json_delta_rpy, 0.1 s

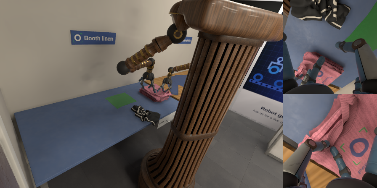R 668 -142 905, -6 12 -99, 91 41 0, 9, tips 0 -14 179, 146 0 157, 0 14 180, -146 0 157. L 495 201 1047, 0 1 -100, -25 97 1, 51, tips 0 35 179, 146 0 157, 0 -35 179, -146 0 158. Base. Camera -797 789 1703, 82 -34 -47, -31 -94 14

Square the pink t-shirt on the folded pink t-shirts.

{"right": {"position": {"x": -1.2, "y": -0.3, "z": -0.3}, "grip": 0.00, "thumb": {"thumb_x": 0.0, "thumb_y": 1.5, "thumb_z": 0.0}, "middle": {"middle_x": 0.0, "middle_y": -1.6, "middle_z": -0.3}}}
